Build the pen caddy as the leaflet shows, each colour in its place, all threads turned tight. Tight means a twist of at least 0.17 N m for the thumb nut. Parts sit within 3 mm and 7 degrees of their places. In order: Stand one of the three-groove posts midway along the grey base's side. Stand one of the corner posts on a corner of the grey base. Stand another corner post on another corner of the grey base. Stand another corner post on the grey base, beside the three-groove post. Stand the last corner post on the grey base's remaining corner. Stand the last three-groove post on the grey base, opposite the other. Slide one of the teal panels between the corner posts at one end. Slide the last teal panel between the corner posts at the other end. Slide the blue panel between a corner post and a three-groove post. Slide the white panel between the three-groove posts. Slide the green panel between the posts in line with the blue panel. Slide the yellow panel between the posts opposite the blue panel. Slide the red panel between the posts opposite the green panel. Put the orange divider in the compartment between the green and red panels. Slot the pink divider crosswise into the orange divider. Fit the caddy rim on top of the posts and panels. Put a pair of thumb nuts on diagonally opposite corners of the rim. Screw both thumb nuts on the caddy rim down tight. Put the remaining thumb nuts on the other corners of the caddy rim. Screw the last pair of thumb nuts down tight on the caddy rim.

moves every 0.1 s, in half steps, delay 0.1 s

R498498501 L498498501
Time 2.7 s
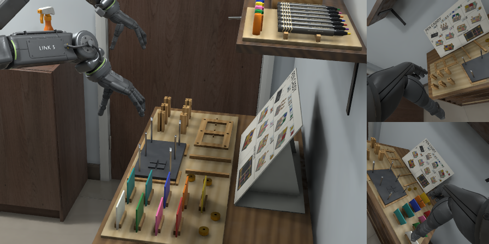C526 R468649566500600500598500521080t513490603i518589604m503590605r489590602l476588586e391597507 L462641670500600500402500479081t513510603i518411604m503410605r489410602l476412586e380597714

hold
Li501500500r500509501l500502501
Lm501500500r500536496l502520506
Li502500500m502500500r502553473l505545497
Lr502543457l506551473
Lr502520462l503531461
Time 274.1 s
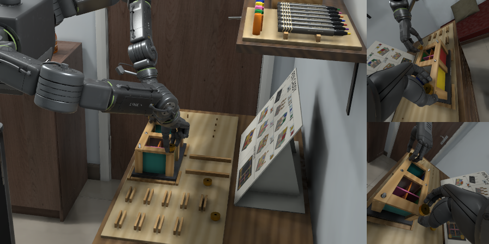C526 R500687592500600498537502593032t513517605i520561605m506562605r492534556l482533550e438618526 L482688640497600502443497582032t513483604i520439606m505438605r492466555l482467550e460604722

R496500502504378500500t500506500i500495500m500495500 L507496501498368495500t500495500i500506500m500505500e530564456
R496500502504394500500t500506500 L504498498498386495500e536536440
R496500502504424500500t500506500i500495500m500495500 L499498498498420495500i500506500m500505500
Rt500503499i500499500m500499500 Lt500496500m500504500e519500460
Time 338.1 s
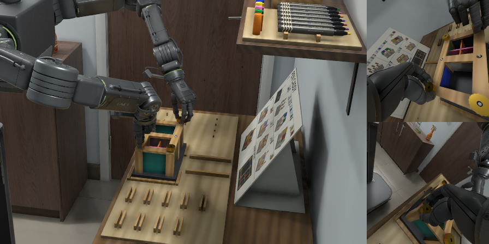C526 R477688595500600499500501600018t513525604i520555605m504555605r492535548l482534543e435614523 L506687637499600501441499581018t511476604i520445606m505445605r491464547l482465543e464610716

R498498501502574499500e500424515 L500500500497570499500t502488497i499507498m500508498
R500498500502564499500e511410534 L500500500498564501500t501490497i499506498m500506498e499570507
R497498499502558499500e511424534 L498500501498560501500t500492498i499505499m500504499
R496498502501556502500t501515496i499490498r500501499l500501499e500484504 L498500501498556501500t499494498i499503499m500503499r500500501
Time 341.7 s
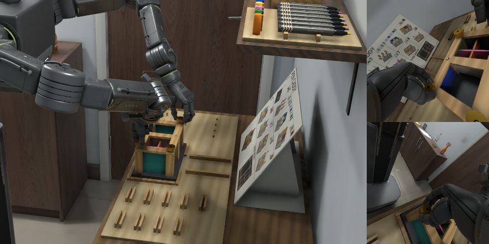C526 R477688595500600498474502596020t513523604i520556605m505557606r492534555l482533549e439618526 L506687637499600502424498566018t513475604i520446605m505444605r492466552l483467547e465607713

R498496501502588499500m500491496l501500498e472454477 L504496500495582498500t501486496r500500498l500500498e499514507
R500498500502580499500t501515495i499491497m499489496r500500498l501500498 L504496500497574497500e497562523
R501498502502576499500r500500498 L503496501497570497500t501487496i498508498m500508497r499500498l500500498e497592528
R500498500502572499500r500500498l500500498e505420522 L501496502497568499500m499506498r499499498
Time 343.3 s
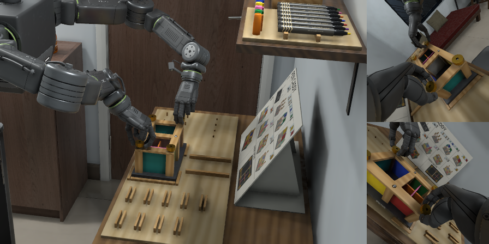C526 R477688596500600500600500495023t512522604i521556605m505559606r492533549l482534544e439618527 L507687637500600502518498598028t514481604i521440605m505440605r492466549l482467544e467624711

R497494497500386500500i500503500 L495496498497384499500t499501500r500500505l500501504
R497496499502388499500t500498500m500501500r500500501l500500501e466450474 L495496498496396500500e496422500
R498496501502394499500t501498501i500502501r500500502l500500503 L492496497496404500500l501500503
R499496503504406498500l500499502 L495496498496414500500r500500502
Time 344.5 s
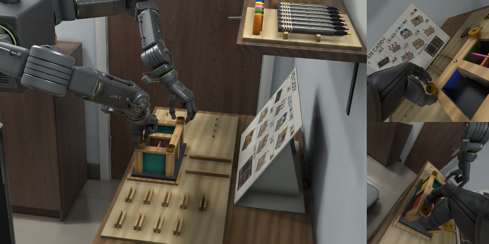C526 R478687596500600498528502596031t512518604i520562606m506561606r492533554l482533548e434607522 L506686637500600500408500540032t513483604i520438605m506438605r492466556l482467550e465614714

R497500499505352502500t500501500i500498500m500498500l500500502 L498502501501402497500e527488415
R495500504505362502500t500505500i500494500m500494500 L499500503501430497500t500495500i500505500m500505500
R496498506504386500500e559518572 Lt499500500i500501500m499500500e510486460
R495498504502422499500t500505500i500494500m500494500 Lt500495499i500502499m500502499r500500499
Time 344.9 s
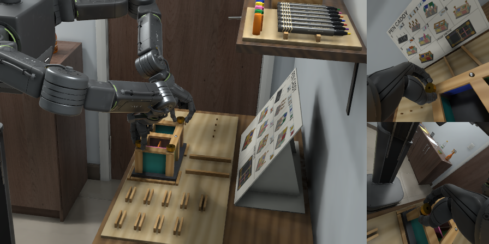C526 R478688595500600500447500585025t512520605i520558606m506558606r492533555l482533550e440620528 L507687637500600500401500484023t513479605i520444605m506444605r492466556l482467550e469613703

R496498502500458500500t500501499i500498499m500498499 Lt501488497i500505498m500504498r500500498l500500498
Rt501506498i500497498m500497498r500501499l501500499 Lt502482494i499508497m500507497r500500497
Rt501512496i499495498m499495497r500500498l501500498 Li499506498
Rt501514497i499495499m499494498r500500497 Lt502483495i499507498m499506498r500500498l501500498
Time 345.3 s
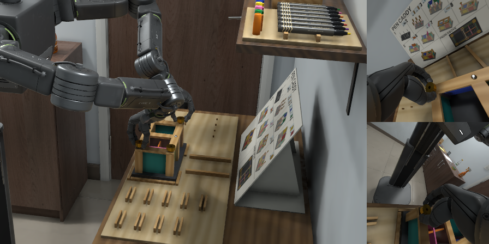C526 R477688595500600500427500568020t513523604i520555605m505556605r492534554l482533550e445621534 L506687637501600500402501480018t513477604i520446604m505445604r492467553l482467548e470612701

R498498501t500510497m500495498l500500498 Lr500500498
R498498501500508500500t500510498m500494498r500500498l500500498 L498498501500506500500r500500498l501500498
R499496503500528500500i500495499r500500498e492490488 L500498500501526502500r500500498l500500498
R502494504500558500500r500500498l501500498 L500498500501554502500
R501496502497596499500 L500498500499590503500r500500498l500500498e480486562
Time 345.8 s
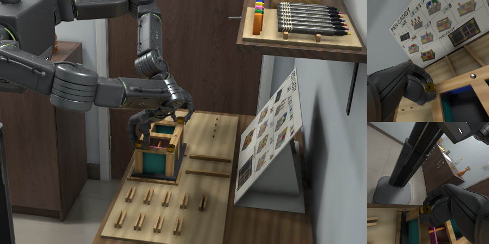C526 R477688595500600500430500572019t513524604i520554605m505555605r492533551l482533547e444620534 L506687637500600500401500484018t513476604i520446604m505446604r492467551l483467546e470612701

R501496502499626498500t500512496r500500498l500500498 L501498502498618501500
R501496502500640500500t501513496i499494498m500494498e441456437 L498498501498632501500e474472560
R501496502502638499500t501514496i498493498m500493498r500501498l500500498 L498498501497630499500e479474545
R501496502504618498500l500501499 L498498501497612499500t500484495r500499499l500499499
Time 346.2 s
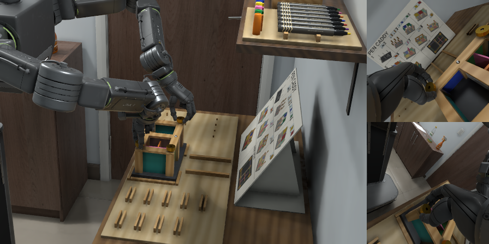C526 R478687596500600497484503599018t513524604i520555605m505555605r492533549l482533545e437616524 L506687637498600501408498539018t513476604i520446604m504446604r492467549l482467544e466609711

R501496502505596498500t500513496l500501499 L501498502497592497500e495474502
R498496501504580498500m500494498r500501499e501428517 L502498499497576497500e497500503
R496496502503572501500e492484497 L502498499497568497500e498540516
R495498502501582502500 L502498499499576498500t501486495i499508498m501507498r499499499l500499500e497594528
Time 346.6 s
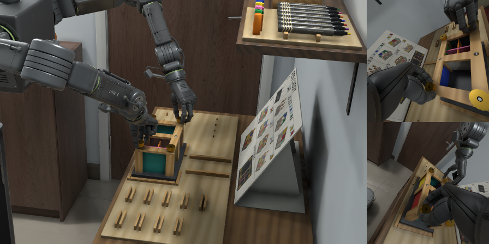C526 R478687596499600499544501590018t514524604i520555605m505554605r492534548l482534543e434602524 L506687637499600501444498583018t513475604i520445604m504445604r492466548l482466543e465605714

R498498501500602500500t499512496i499494498m500495498r499501500l500501499 L502498499500596500500
R502496499500624496500 L498498501498614501500t499484495
R504496498499642494500t504512497m500492497e530576517 L496498502496630502500e522578446
R504494498501642493500t502507498i499496499m500495498e552552547 L496498502495632502500t498490497i499505499m500503499r500499500
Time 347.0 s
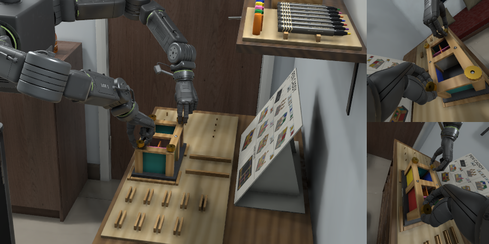C526 R477688596497600499582503556018t510525604i520554605m505556605r491535547l482535543e432611520 L507687637500600503490497599018t515476604i520445605m505447604r491465547l482465543e465619716

R504494498502624495500t499501500i500499500m500499500 L497498499495616502500t500499500i500501500m500501500r501500500
R502494499500584496500t498499500i499500500m500501500e546512547 L497496499496580502500t501502500i500500499m500501500r500501500
R500494500499524498500t498500500i500501500m500503501 L496496500498524501500t500502500i500499499m500500499
R498496501497464499500t500500499i500502500m500504500 L496496500500466500500t499503500i500499500m500499500r499500500
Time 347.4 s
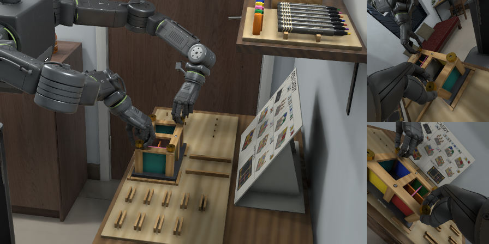C526 R478687596499600501600501490021t510521604i520555605m505556605r491536547l482535543e439618527 L507687637500600500552500586020t515477604i521444605m505445605r492465547l482465543e469627705

R496496502498410501500t500500499i500503500m500504500e455474454 L496496502502416499500t499503500i500498500m500497500e479478565
R496496500500378500500t500498499i500504500m500504500e446456448 L496494502502386499500t500504500i500497500m500496500
R495496498500364500500 L496494502500376500500t500503500
R496496500502366499500i500502500 L496496500497378499500t499502500m500498500r500500502l500501502
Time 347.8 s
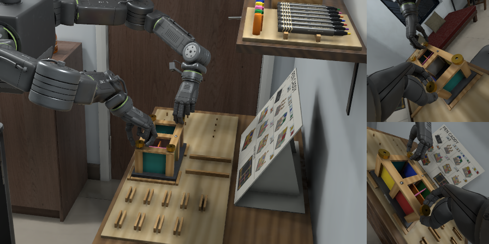C526 R478687596498600499597502524027t510520604i520558605m505560605r491536547l482535543e435615523 L507687637501600502521498598026t515481604i521441604m505443604r491465547l482465543e466624712

R500494500505386498500t501499501i500502500r501499503l501498502e505400526 L496496500496396500500i499499501m500498501r500500503l500502503
R504494500505410498500t502499501r500499503l501497503e521404546 L495496498494416501500m500498501l501502505e495442504
R510492498505430496500r500498504l500499504 L496496500496432500500t499500500r500501505
R508492499502440495500t502499500r500499505l500500503e499524492 L496496500498440501500i500499500m500499500l500500503
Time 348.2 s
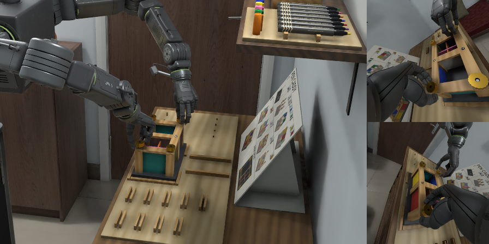C526 R476687596497600499560503580031t510518604i520561605m505562606r492535550l482533544e434601524 L507687637500600502461498592030t514483604i520439605m505440605r491466550l482467546e464613717

R504494500503438497500l500500502e491584471 L495498498498440501500t499500500m500499500r500500504l500500502
R497498499502412499500 L497498497500418500500r500500502
R497500497501382502500r500500502l500500501 L498498496499390498500
R496500500503360501500l500500501 L502498499498368496500
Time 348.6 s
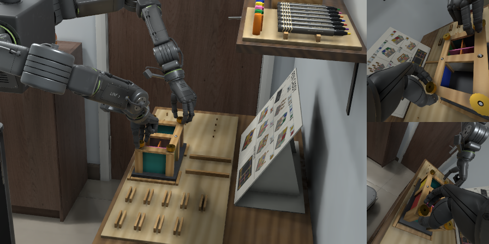C526 R478687596500600498526502596032t512517604i520561605m505562606r492533554l482533547e433608522 L506687637499600501431498572031t513483604i520439605m505439605r491466555l482467550e464611717

R495498504505352502500t500502500i500498500m500497499l500500502e559560563 L504498500498360495500t500498500i500502500m500502500e529534432
R495498504505366502500t500504500i500496500m500494499 L503498501498376496500t500495500i500505500m500505500e531514418
R497500503503394501500t500504500i500496500m500495500e552514566 L498498501500402496500
R496500502502452499500t500504500i500496500m500496500 L496500500501456497500t500496500i500505500m500505500
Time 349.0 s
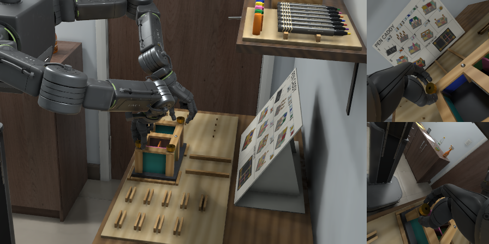C526 R478687596500600499451501587028t512519604i520559605m505559605r492533556l482533549e441620529 L507687637499600500400499508028t513481604i520441605m505441605r491466555l482467550e468616709

R496500502500512500500t500503500i500496500m500497500e499492498 L496500500502510499500t500498500i500501500m500501500
R497500499498572501500t500503500 L498500501502566499500t501493498i499502499m500502499r500500499l501500499
R497500499497614499500t501502500i500499500e448476438 L498500501500606500500t501487497i499504499m500504498r500500497l501500498e475482566
R499498498499636498500t502509498i499496499m500496499r500501498l501500499e440460435 L496500502500628500500t501483495i499506498m499506497e479486547
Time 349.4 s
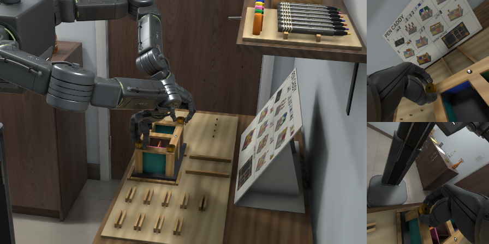C526 R478687596500600499445500583021t512522604i520556605m505555605r492533556l482533550e442619531 L507687637500600500400500501022t513479604i520444605m505444605r491466555l482467549e468616707

R500498500501644497500t502515496i499493498m500493497r500500497l501500498 L497498503500636500500t500485496l501500498e479462545
R500498500504628498500t502515495i499491497m500492496 L499498503497620499500t500485495i499508498m500508497r500500498l501500498
R498496501505604498500t502516495i499489497m500490497r500500498l501500498 L501496502496596500500t500486496m500509497r500500498
R496496502506584499500r500500498l501500498e501420522 L503496501497576497500t499487496r500500498l500500498
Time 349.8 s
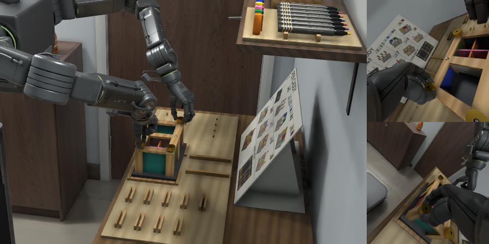C526 R478688595500600497517503598018t513524604i520556605m505555605r492534553l482533548e434610523 L506687637499600502425498566018t514475604i519444605m505444604r491467552l483467547e465610715

R495496502504572500500m499492497r500500498e495472502 L504496500497568497500r500500498l500500498e498518505
R494498505503574501500t500515495i498491497r500500498l500500498e481548472 L504496500499572498500e494566516
R495498502500594500500t500514496i498492498m499493497r500500498l500500498 L503498501500588500500r500499498l500499499
R500496500501618497500t503513496i498493498r500500498 L501498502498608501500
